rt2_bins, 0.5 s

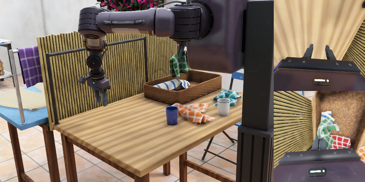R 549 -499 236, 38 -13 -92, -92 3 -38, 3. L 576 133 116, 7 -15 -99, 99 -14 9, 42. Camera -448 1068 583, 62 -72 -29, -77 -64 -5

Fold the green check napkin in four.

0 128 101 120 130 123 110 242 128 128 128 128 128 128 157
